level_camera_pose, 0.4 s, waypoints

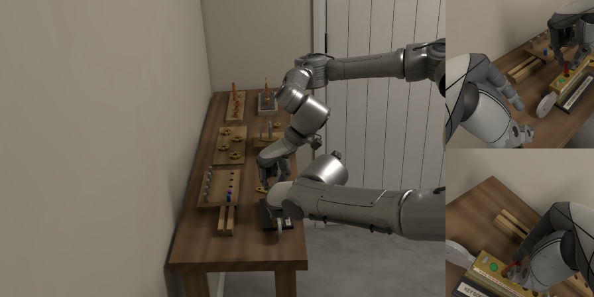R 71 702 1085, 0 100 0, -100 0 -1, 0, tips 17 40 134, 17 63 135, 7 49 68, -11 46 61. L 98 674 925, 19 91 37, 88 0 -47, 12, tips 15 -31 134, 16 -71 136, 7 -47 80, -11 -44 71. Base. Camera 810, -5 46 89, 99 10 0
R518676521500600500400500499000t500500500i500500500m500500500r500500500 L525668481519591537588500453012t500500500i500500500m500500500r500500500 B500500500

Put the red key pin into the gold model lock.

R518677521498600501400498499000t501511496i502490496m500499500r500499501 L525669481519591536588500453012i499501499
